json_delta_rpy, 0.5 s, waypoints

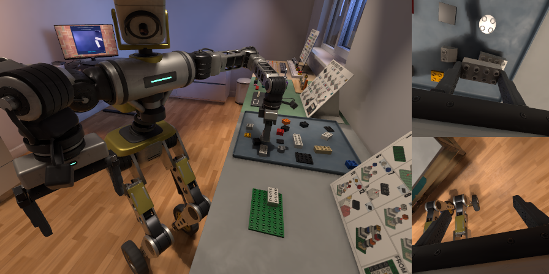R 331 -327 225, 0 0 -100, 0 -100 0, 110. L 309 363 85, 0 0 -100, 50 -86 0, 63. Base. Camera 658 -357 520, -60 61 -51, 71 70 1

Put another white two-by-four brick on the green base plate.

{"right": {"position": {"x": -0.1, "y": -0.1, "z": 0.0}}, "left": {"position": {"x": 94.0, "y": -163.0, "z": -0.6}, "rotation": {"roll": -0.2, "pitch": 0.0, "yaw": -0.7}, "grip": 0.47}, "base": {"forward": -0.2, "left": 0.0, "turn_left": 0.0}}
